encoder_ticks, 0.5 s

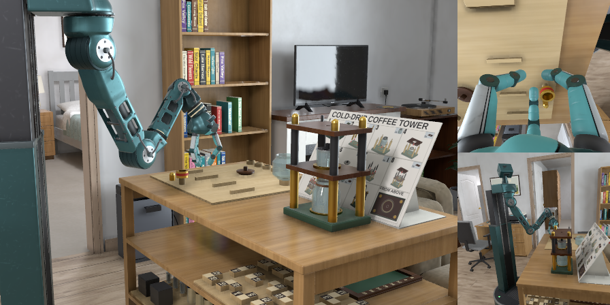R joints -43 22 116 -34 -110 -145, 414 230 918, 0 0 -100, -98 21 0, 32, tips 0 -24 152, 21 12 152, -21 12 152. Torso joints 643. Base. Camera 124 -1574 1273, 20 96 -18, 98 -21 -1
1560,2304,3373,1657,800,396,32,0,-24,152,21,12,152,-21,12,152,643,0,0,2048

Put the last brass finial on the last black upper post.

1559,2303,3375,1656,799,396,32,0,-24,152,21,12,152,-20,12,152,643,13,2,2220
